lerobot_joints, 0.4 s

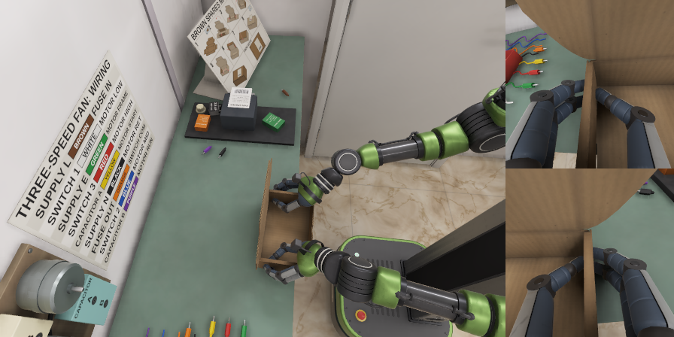R joints -12 -9 88 57 -34 45, 563 -97 886, 82 -3 -58, -2 -100 3, 3, tips 0 -12 143, 12 9 146, -12 7 146. L joints -12 -10 93 38 -38 51, 562 117 906, 84 13 -53, -2 -96 -28, 4, tips 0 14 143, 12 -9 144, -12 -5 143. Torso joints 756. Base. Camera 559 306 1706, 9 -52 -85, -99 -12 -4
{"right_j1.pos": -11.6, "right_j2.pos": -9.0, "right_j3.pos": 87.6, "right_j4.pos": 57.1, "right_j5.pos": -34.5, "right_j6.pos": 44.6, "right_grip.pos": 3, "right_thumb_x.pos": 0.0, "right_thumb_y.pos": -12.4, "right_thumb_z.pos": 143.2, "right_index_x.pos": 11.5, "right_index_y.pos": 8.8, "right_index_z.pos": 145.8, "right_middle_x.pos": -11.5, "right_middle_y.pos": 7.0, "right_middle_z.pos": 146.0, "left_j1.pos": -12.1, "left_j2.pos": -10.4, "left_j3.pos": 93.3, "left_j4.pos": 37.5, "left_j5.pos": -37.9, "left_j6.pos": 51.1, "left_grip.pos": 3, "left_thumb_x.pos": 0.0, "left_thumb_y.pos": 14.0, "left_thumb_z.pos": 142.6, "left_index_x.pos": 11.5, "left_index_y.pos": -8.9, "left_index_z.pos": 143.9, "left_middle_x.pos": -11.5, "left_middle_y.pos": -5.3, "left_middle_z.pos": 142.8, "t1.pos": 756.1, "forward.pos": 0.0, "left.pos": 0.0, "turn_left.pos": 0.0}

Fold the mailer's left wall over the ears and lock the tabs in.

{"right_j1.pos": -11.9, "right_j2.pos": -9.1, "right_j3.pos": 85.1, "right_j4.pos": 61.7, "right_j5.pos": -32.7, "right_j6.pos": 38.2, "right_grip.pos": 0, "right_thumb_x.pos": 0.0, "right_thumb_y.pos": 8.6, "right_thumb_z.pos": 132.2, "right_index_x.pos": 11.5, "right_index_y.pos": -10.6, "right_index_z.pos": 135.9, "right_middle_x.pos": -11.5, "right_middle_y.pos": -13.4, "right_middle_z.pos": 135.3, "left_j1.pos": -11.7, "left_j2.pos": -10.3, "left_j3.pos": 93.7, "left_j4.pos": 37.2, "left_j5.pos": -38.4, "left_j6.pos": 51.1, "left_grip.pos": 0, "left_thumb_x.pos": 0.0, "left_thumb_y.pos": -1.8, "left_thumb_z.pos": 135.7, "left_index_x.pos": 11.5, "left_index_y.pos": 4.2, "left_index_z.pos": 137.7, "left_middle_x.pos": -11.5, "left_middle_y.pos": 2.0, "left_middle_z.pos": 139.1, "t1.pos": 755.3, "forward.pos": 0.0, "left.pos": 0.0, "turn_left.pos": 0.0}
